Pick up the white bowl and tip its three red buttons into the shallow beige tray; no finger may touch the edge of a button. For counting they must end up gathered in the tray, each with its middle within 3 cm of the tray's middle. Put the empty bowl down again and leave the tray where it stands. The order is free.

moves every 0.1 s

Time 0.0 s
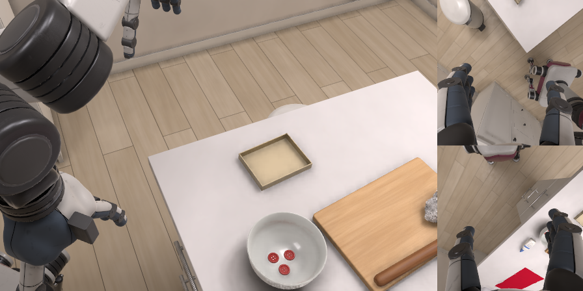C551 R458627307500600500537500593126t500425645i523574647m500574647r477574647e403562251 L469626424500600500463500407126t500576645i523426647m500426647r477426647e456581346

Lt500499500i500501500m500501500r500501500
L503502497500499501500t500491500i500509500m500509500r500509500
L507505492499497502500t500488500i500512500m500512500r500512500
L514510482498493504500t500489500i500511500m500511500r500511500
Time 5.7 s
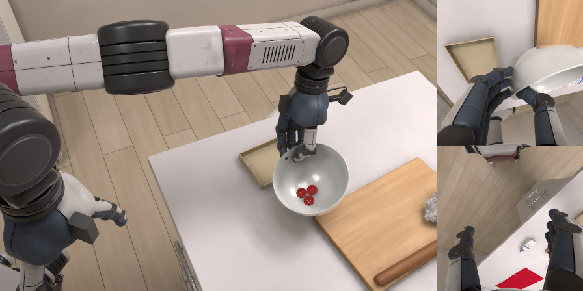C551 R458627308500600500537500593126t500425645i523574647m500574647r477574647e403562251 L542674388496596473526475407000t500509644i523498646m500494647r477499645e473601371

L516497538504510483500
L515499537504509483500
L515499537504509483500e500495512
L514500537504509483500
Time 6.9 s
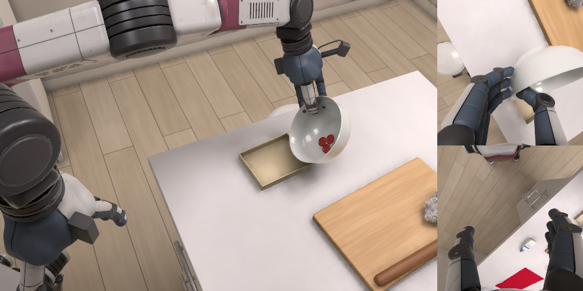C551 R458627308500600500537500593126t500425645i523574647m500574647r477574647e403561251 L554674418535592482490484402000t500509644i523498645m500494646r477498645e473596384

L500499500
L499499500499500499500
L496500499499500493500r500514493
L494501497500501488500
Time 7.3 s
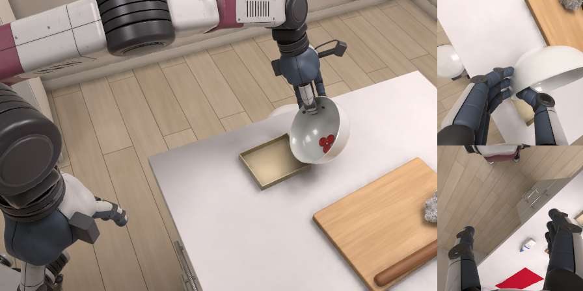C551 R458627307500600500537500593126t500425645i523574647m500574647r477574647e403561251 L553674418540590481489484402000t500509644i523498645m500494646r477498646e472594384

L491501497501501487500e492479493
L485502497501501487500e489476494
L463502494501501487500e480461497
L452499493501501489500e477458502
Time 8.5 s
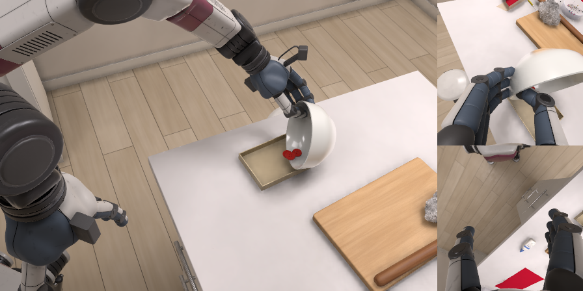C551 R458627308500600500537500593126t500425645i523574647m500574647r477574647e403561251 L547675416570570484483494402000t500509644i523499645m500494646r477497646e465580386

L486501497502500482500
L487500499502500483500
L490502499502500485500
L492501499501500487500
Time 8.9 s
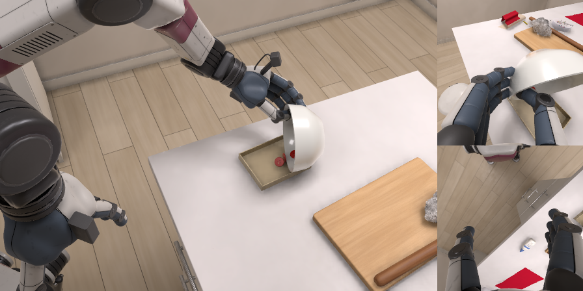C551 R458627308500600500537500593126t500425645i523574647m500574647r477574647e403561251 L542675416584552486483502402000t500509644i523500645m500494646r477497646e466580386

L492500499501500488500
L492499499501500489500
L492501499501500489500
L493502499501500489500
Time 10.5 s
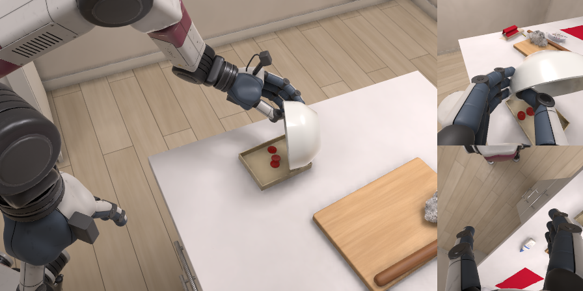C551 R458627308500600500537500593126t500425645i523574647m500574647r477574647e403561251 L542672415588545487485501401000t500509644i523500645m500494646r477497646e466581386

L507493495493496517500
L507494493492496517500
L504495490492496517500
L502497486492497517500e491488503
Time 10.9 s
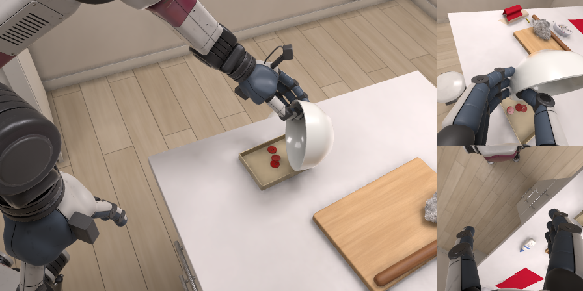C551 R458627308500600500537500593126t500425645i523574647m500574647r477574647e403561251 L544670411575564486492487401000t500509644i523500645m500494646r477497646e461573388

L499498482492497517500e495493492
L497500478493496517500e497496489
L496499477493496516500
L495500478492496516500
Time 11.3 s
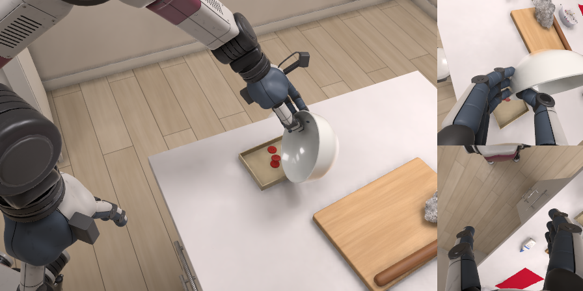C551 R458627308500600500537500593126t500425645i523574647m500574647r477574647e403562250 L543671402559579482502477403000t500509644i523500645m500494646r477497646e459570383

L495501477492496517500
L493503476492496518500
L493503476492496517500
L493503477492496517500
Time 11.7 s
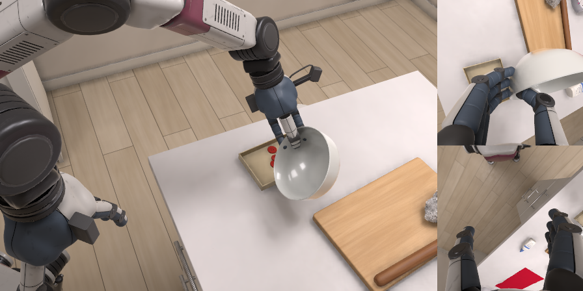C551 R458627307500600500537500593126t500425645i523574647m500574647r477574647e403562250 L540672392538589476514469406000t500509644i523499645m500494646r477497646e461574373

L492503476492496517500
L492504476492496517500
L492505475492496517500
L492506475492496517500
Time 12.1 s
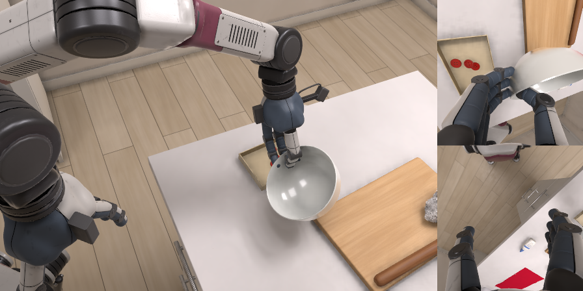C551 R458627307500600500537500593126t500425645i523574647m500574647r477574647e403562250 L536674381516593468528464411000t500509644i523499645m500494646r477498646e464581368

L491507474492497516500
L491507474492497516500
L490507473492496517500
L490507473492496517500
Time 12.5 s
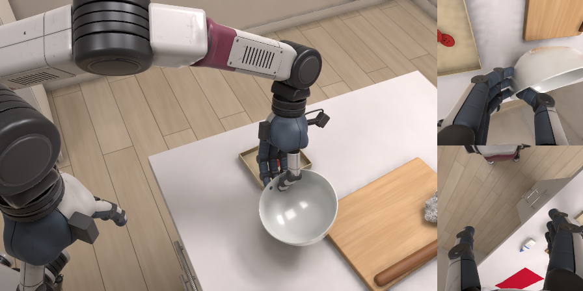C551 R458627307500600500537500593126t500425645i523574647m500574647r477574647e403562250 L532678369495591458542464417000t500509644i523499646m500494646r477498646e468588367

L489507473492496516500
L489508473492497516500
L489510474492497516500
L489513476493497515500r500514492
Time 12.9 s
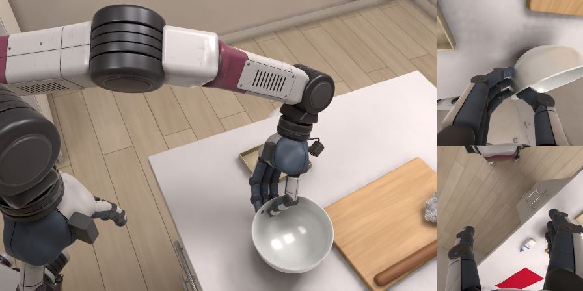C551 R458627307500600500537500593126t500425645i523574647m500574647r477574647e403562250 L527682358476582449554467423000t500509644i523498646m500494646r477498646e472596368

L492516482494497511500
L495515489496498506500
L497511495
L499506499499500501500
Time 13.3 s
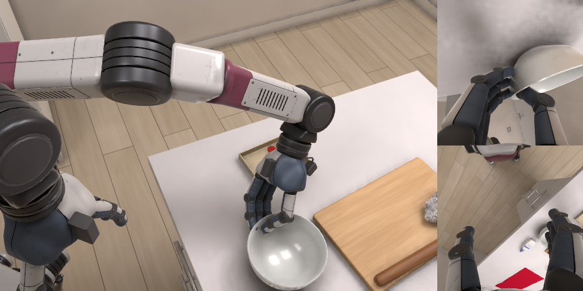C551 R458627307500600500537500593126t500425645i523574647m500574647r477574647e403562250 L524687353471578445559469425000t500509644i523498646m500494646r477499645e474603369

L500501500499500500500
hold
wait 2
L500500500500500500500t500484492i500508496m500512495r500507497
L500499500t500499500i500501500m500501500r500501500
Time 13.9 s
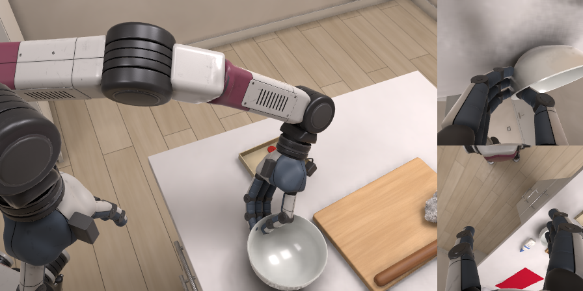C551 R458627307500600500537500593126t500425645i523574647m500574647r477574647e403562250 L524688354470578444559469425000t500509644i523498646m500494646r477498645e474604369

Lt500501500i500498500m500499500r500498500
Lt500502500i500497500m500497500r500497500
L500499500t500503499i500496499m500496499r500496499
L500496500t500508500i500488500m500491500r500489500
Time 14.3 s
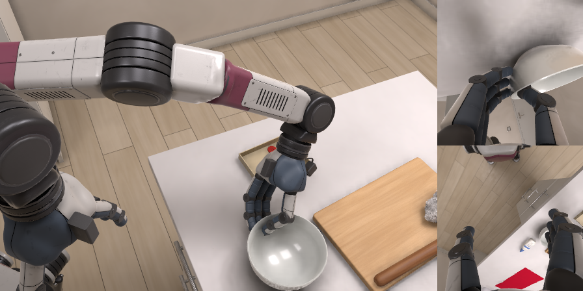C551 R458627307500600500537500593126t500425645i523574647m500574647r477574647e403562250 L524687354470578444559469425003t500512645i523495646m500491647r477496646e474604369

L500488500t500517500i500483500m500483500r500480501
L500478500t500524501i500478501m500478500r500475501
L500467501t500529500i500475501m500476500r500472501
L500460503502500500500t500530500i500471501m500472500r500472501
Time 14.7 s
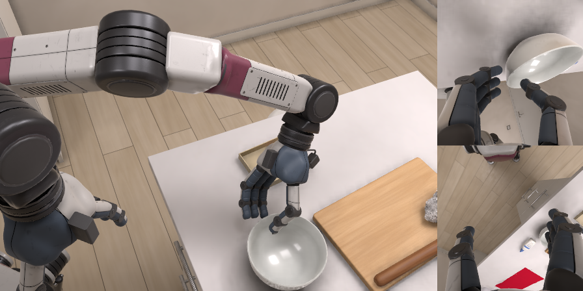C551 R458627307500600500537500593126t500425645i523574647m500574647r477574647e403562250 L524679354471578444559469426043t500532645i523474647m500471647r477472647e472598369

L500463511505500500500t500531500i500467500m500471500r500469500e491480496
L500472520509500500500t500531500i500471500m500474500r500473500
L499485530513501499500t500525500i500471499m500472499r500471499
L500495538517501499500r500481499
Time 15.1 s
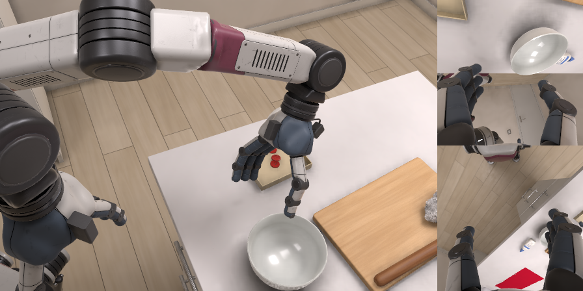C551 R458627308500600500537500593126t500425645i523574647m500574647r477574647e403562251 L524667362471584454559478422109t500565646i523438648m500439648r477438648e469591368

L500499542519501499500i500488499r500488499
L500499543520501499500t500506499
L499499543520501499500t500504499m500499500
L499500543520501499500
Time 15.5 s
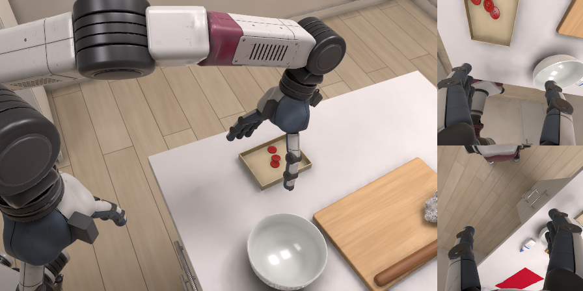C551 R458627308500600500537500593126t500425645i523574647m500574647r477574647e403562251 L524666381472594480558499418126t500575645i523426647m500426646r477426647e469590366

L500500543519501499500
L500500543519501499500
L499501543520501499500e502510490
L499503542519501499500
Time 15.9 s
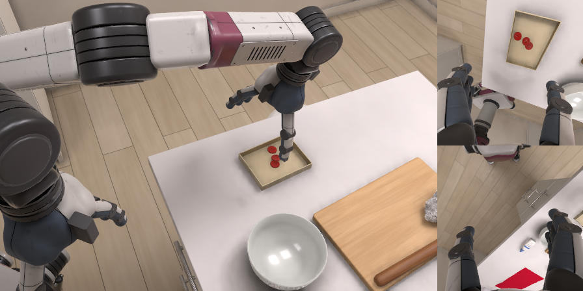C551 R458627308500600500537500593126t500425645i523574647m500574647r477574647e403562251 L524667400473596507557521421126t500576645i523426647m500426646r477426647e469592363

L500510538517501499500
L500518534514500499500
L500526529511500500500
L500530525508501500500
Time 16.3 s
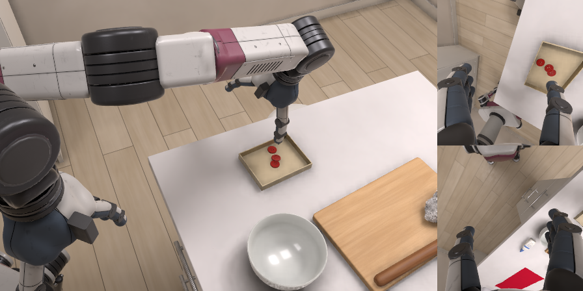C551 R458627307500600500537500593126t500425645i523574647m500574647r477574647e403562251 L524673415474593526557537426126t500576645i523426647m500426646r477426647e471599363

L500526518505501499500
L499517511503500499500
L499508504
L500503501501500500500
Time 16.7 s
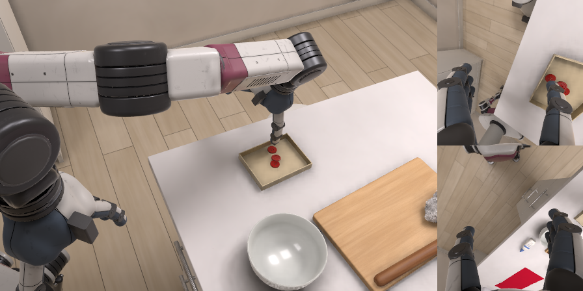C551 R458626307500600500537500593126t500425645i523574647m500574647r477574647e403562251 L523681420475592531557540428126t500576645i523426647m500426646r477426647e473604364

hold
hold
L500504501
L501508502
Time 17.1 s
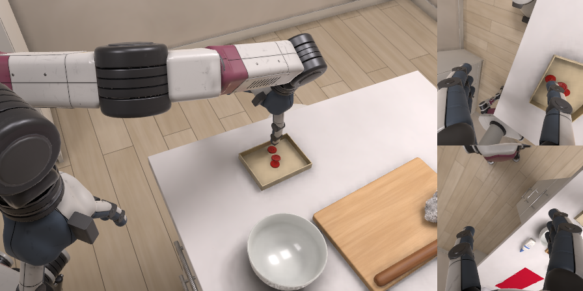C551 R458627307500600500537500593126t500425645i523574647m500574647r477574647e403562251 L524682421475591532557541428126t500576645i523426647m500426646r477426647e473605364

L501511502
L501511501
L501509501
L501505500
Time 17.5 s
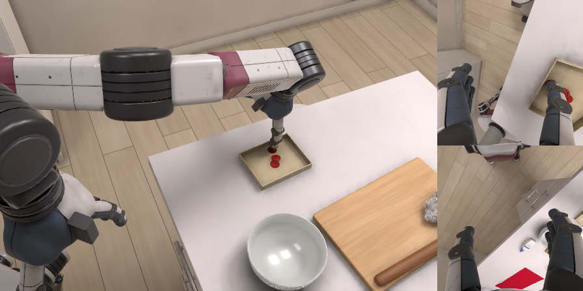C551 R458627307500600500537500593126t500425645i523574647m500574647r477574647e403562251 L524686421475591532557541428126t500576645i523426647m500426646r477426647e474607365

L500502500
hold
Lt500499500
hold
hold
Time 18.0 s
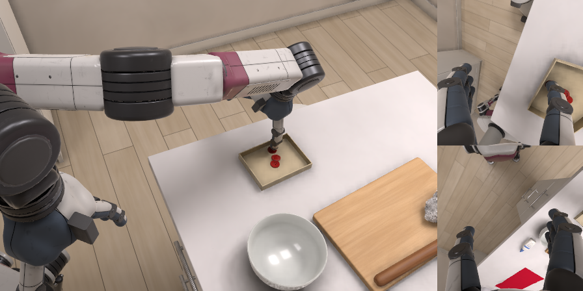C551 R458627307500600500537500593126t500425645i523574647m500574647r477574647e403562250 L524687421475592531557540428126t500576645i523426647m500426646r477426647e474607365

L499501499
L496502495t500499501
L492502491
L490502487
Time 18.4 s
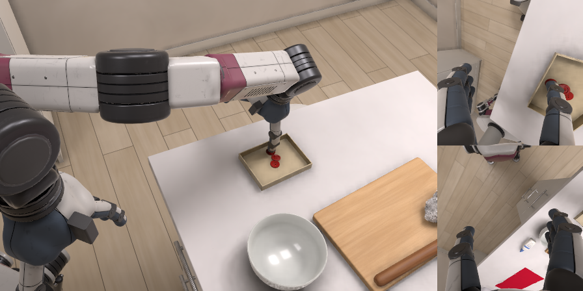C551 R458627307500600500537500593126t500425645i523574647m500574647r477574647e403562251 L522687419475592531557540428126t500576645i523426647m500426646r477426647e473606362

L489501486
L492499490
L497496496
L500491500
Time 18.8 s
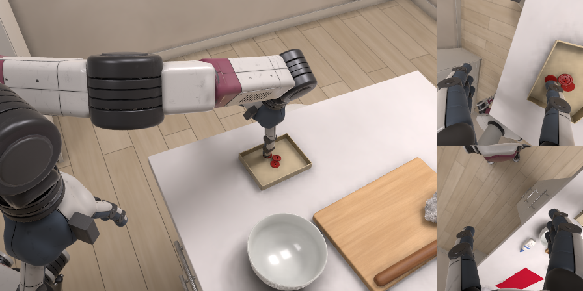C551 R458627307500600500537500593126t500425645i523574647m500574647r477574647e403562251 L520686415475592532557540428126t500575645i523426647m500426646r477426647e471604358

L500484500t500501500
L500471500e495488497
L500461500
L500455500
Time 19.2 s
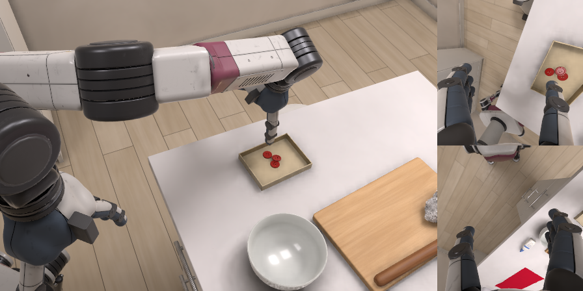C551 R458627307500600500537500593126t500425645i523574647m500574647r477574647e403561251 L520672415475592532557540428126t500576645i523426647m500426646r477426647e469599357

L500457500
L500467500
L500479500
L500490500
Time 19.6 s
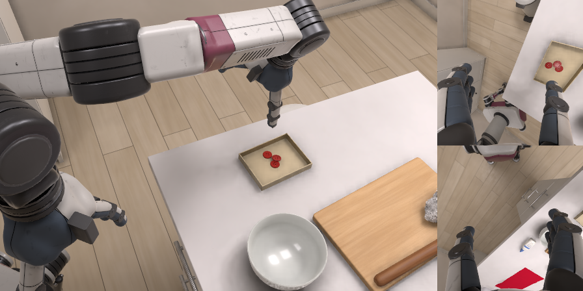C551 R458627307500600500537500593126t500425645i523574647m500574647r477574647e403562251 L520660415475591532557540428126t500576645i523426647m500426646r477426647e467592357

hold
hold
hold
hold
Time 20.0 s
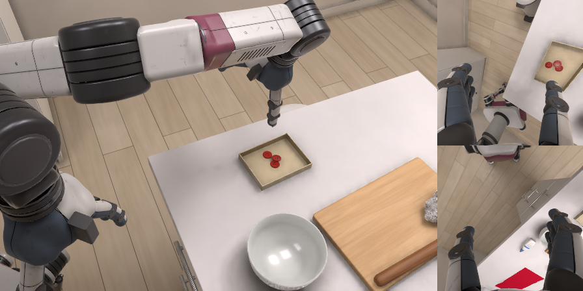C551 R458627307500600500537500593126t500425645i523574647m500574647r477574647e403562251 L520660415475591532557541428126t500576645i523426647m500426646r477426647e467591358

hold
hold
hold
hold
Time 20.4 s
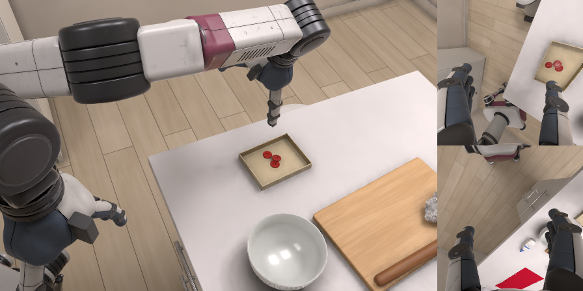C551 R458627307500600500537500593126t500425645i523574647m500574647r477574647e403562251 L520660415475591532557541428126t500576645i523426647m500426646r477426647e467591358

done
